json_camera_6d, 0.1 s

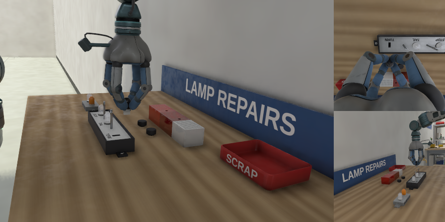R -98 -22 684, -5 96 27, 36 -23 90, 14, tips 0 -16 157, 17 0 158, 0 17 156, -16 0 158. Base. Camera 1130, 5 -96 -27
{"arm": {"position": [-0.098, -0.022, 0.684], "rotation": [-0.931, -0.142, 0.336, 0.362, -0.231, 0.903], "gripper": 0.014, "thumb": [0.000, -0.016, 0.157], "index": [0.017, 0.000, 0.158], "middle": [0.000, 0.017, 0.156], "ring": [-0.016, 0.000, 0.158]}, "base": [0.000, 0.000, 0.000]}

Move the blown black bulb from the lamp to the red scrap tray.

{"arm": {"position": [-0.092, -0.025, 0.685], "rotation": [-0.931, -0.140, 0.338, 0.362, -0.231, 0.903], "gripper": 0.000, "thumb": [0.000, 0.000, 0.149], "index": [-0.008, 0.000, 0.143], "middle": [0.000, -0.005, 0.144], "ring": [0.009, 0.000, 0.144]}, "base": [0.000, 0.000, 0.000]}
